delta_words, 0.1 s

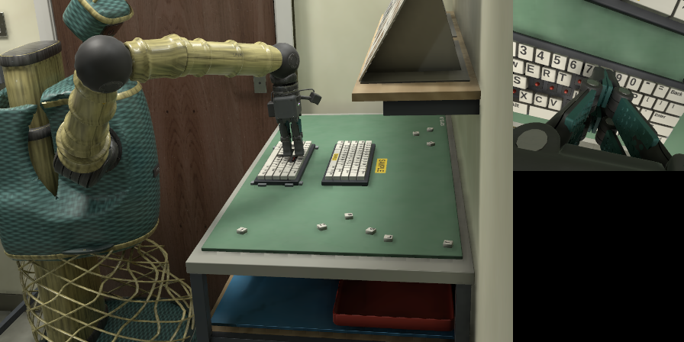R 56 544 1716, 7 100 -1, -21 0 -98, 0. Base. Camera 600, -2 33 94, 100 7 0

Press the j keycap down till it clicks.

R down 1 tipaway 0
